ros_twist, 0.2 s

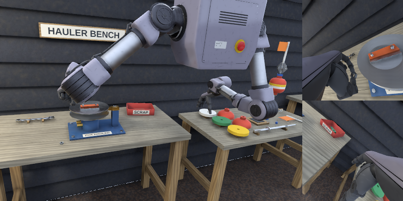R 330 -289 143, 0 0 -100, 100 0 0, 96, tips 15 -12 123, 26 105 124, 5 106 125, -16 106 122, -40 102 103. L 424 504 192, 0 0 -100, -94 -34 0, 5, tips 15 -32 108, 22 -58 110, 5 -44 63, -12 -42 56, -28 -40 51. Base. Camera -671 552 580, 86 -40 -31, -40 -92 8

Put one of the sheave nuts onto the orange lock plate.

right_twist: {linear: {x: 0.000, y: 0.000, z: 0.000}, angular: {x: 0.00, y: 0.00, z: 0.00}}
right_gripper: {position: 0.096}
right_thumb: {thumb_x: 0.000, thumb_y: 0.000, thumb_z: 0.000}
right_index: {index_x: 0.000, index_y: 0.000, index_z: 0.000}
right_middle: {middle_x: 0.000, middle_y: 0.000, middle_z: 0.000}
right_ring: {ring_x: 0.000, ring_y: 0.000, ring_z: 0.000}
right_little: {little_x: 0.000, little_y: 0.000, little_z: 0.000}
left_twist: {linear: {x: 0.108, y: -0.197, z: 0.018}, angular: {x: 0.01, y: -0.01, z: 0.48}}
left_gripper: {position: 0.000}
left_thumb: {thumb_x: 0.000, thumb_y: 0.000, thumb_z: 0.000}
left_index: {index_x: 0.000, index_y: 0.000, index_z: 0.000}
left_middle: {middle_x: 0.000, middle_y: 0.000, middle_z: 0.000}
left_ring: {ring_x: 0.000, ring_y: 0.000, ring_z: 0.000}
left_little: {little_x: 0.000, little_y: 0.000, little_z: 0.000}
cmd_vel: {linear: {x: 0.000, y: 0.000}, angular: {z: 0.00}}
